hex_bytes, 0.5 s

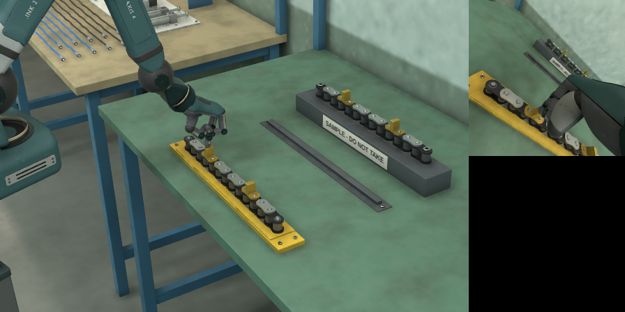R -100 866 1569, 1 100 1, 90 -2 43, 0, tips 21 44 80, 18 43 123, 6 43 74. Base. Camera 950, -2 50 87, 100 5 0

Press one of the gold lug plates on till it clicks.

74882B6E47FB80285FFFF8008008007F382180C800800800800800800
